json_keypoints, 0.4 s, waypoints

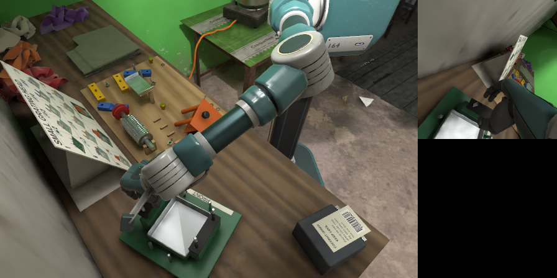R 490 -572 932, -7 8 -99, -59 -80 -2, 42, tips 15 19 125, 24 77 126, 6 75 125, -10 40 66, -22 39 59. Base. Camera 838 -437 1556, -64 4 -77, 8 100 -2
{"arm": {"points": [499.2, -580.9, 1051.6, 508.7, -546.8, 932.8, 471.8, -596.7, 931.8], "thumb": [15.2, 18.6, 124.6], "index": [23.5, 76.5, 125.6], "middle": [6.2, 74.8, 125.1], "ring": [-9.7, 40.3, 66.0], "little": [-21.5, 39.2, 59.4]}, "base": [0.0, 0.0, 0.000]}

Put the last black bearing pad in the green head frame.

{"arm": {"points": [513.4, -591.7, 1050.9, 508.8, -550.6, 934.8, 475.4, -595.6, 933.8], "thumb": [15.2, 20.8, 124.6], "index": [23.5, 72.6, 125.6], "middle": [6.2, 73.6, 125.1], "ring": [-9.8, 40.3, 65.5], "little": [-21.4, 39.3, 59.4]}}
